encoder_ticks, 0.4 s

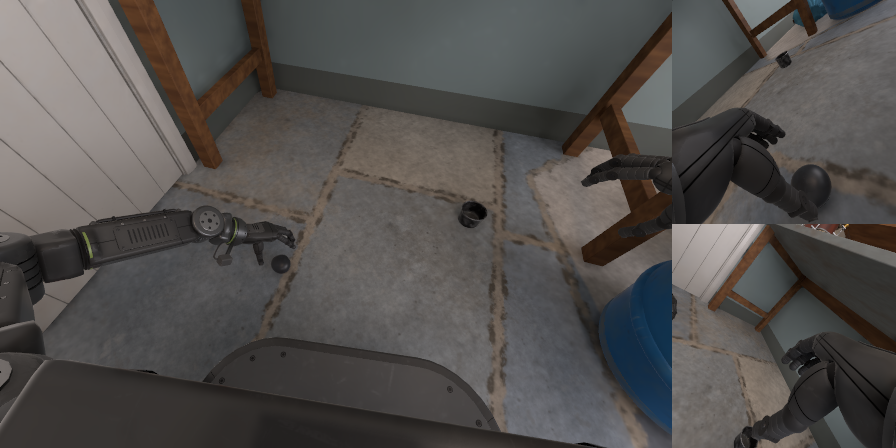R joints 53 108 -58 124 139 -28 -49, 420 -331 417, 31 26 -91, 70 59 41, 70, tips 13 -2 104, 18 80 105, 3 81 105, -10 81 102, -23 81 89. L joints 48 59 -86 90 117 -25 -53, 454 210 84, -7 -22 -97, -61 78 -13, 78, tips 13 6 104, 17 -85 106, 3 -85 105, -11 -86 102, -23 -83 89. Torso joints 65. Base. Head 8 55. Camera 124 10 725, 57 8 -82, 14 -99 0
2649,3278,1392,3463,3629,1728,1490,70,13,-2,104,18,80,105,3,81,105,-10,81,102,-23,81,89,2591,2717,1071,3073,3376,1769,1447,78,13,6,104,17,-85,106,3,-85,105,-11,-86,102,-23,-83,89,65,0,0,2048,2139,2674

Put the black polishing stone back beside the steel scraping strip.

2650,3277,1388,3463,3630,1731,1487,70,13,-2,104,18,81,105,3,81,105,-10,82,102,-23,81,90,2531,2658,1095,2982,3439,1776,1338,69,13,1,104,17,-82,105,3,-80,105,-11,-82,102,-24,-80,89,67,0,0,2048,2139,2673
